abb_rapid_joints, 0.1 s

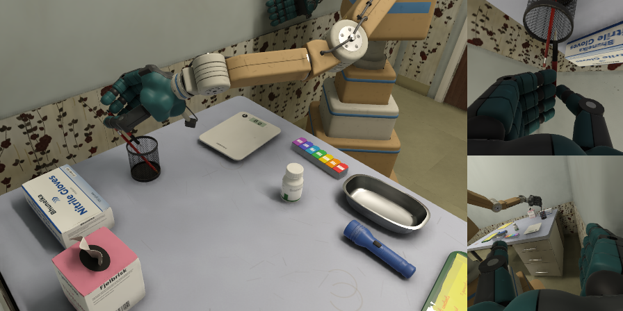R joints -40 58 114 157 -53 -12, 284 -272 194, 50 86 -7, 81 -49 -33, 156, tips 0 -96 181, 43 93 184, 14 93 184, -14 93 184, -43 93 184. L joints 35 52 46 -91 43 51, 758 606 208, 87 -14 -48, 6 98 -19, 0, tips 0 35 183, 43 10 168, 14 10 168, -14 10 168, -43 10 168. Torso joints 410. Camera 448 1404 714, 3 -79 -62, -100 -6 3
T_ROB_R: MoveAbsJ [-39.6,57.8,114.4,156.5,-52.9,-12.1], vmax, fine, tool0;
T_ROB_R: g_MoveTo 156.4;
T_ROB_R: Set_thumb [0.0,-95.8,180.6];
T_ROB_R: Set_index [42.7,92.9,183.7];
T_ROB_R: Set_middle [14.2,92.9,183.7];
T_ROB_R: Set_ring [-14.2,92.9,183.7];
T_ROB_R: Set_little [-42.7,92.9,183.7];
T_ROB_L: MoveAbsJ [35.0,51.6,46.5,-91.4,42.5,50.5], vmax, fine, tool0;
T_ROB_L: g_MoveTo 0.0;
T_ROB_L: Set_thumb [0.0,35.1,183.0];
T_ROB_L: Set_index [42.7,9.9,168.3];
T_ROB_L: Set_middle [14.2,9.9,168.3];
T_ROB_L: Set_ring [-14.2,9.9,168.3];
T_ROB_L: Set_little [-42.7,10.0,168.3];
Set_torso [410.5];

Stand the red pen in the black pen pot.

T_ROB_R: Set_index [42.7,92.8,183.7];
T_ROB_R: Set_middle [14.2,92.8,183.7];
T_ROB_R: Set_ring [-14.2,92.8,183.7];
T_ROB_R: Set_little [-42.7,92.8,183.7];
T_ROB_L: MoveAbsJ [32.9,50.4,46.2,-89.0,40.4,47.3], vmax, fine, tool0;
T_ROB_L: Set_thumb [0.0,26.9,181.5];
T_ROB_L: Set_index [42.7,13.1,166.1];
T_ROB_L: Set_middle [14.2,13.1,166.1];
T_ROB_L: Set_ring [-14.2,13.1,166.1];
T_ROB_L: Set_little [-42.7,13.1,166.1];
